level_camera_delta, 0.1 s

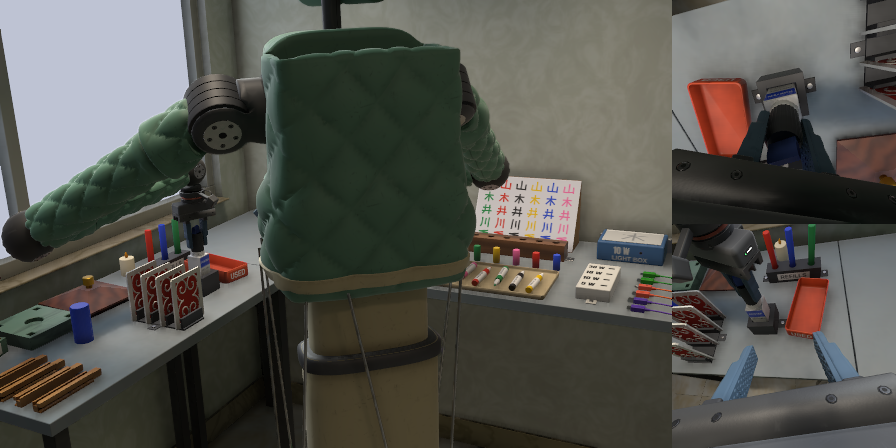R -230 539 2036, -73 65 20, 26 0 96, 66. L -422 623 2016, 0 100 -1, -80 0 -60, 34. Base. Camera 771, -1 28 96, 100 5 0

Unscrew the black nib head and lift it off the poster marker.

R500500500 L501500500500455500466 B500500500
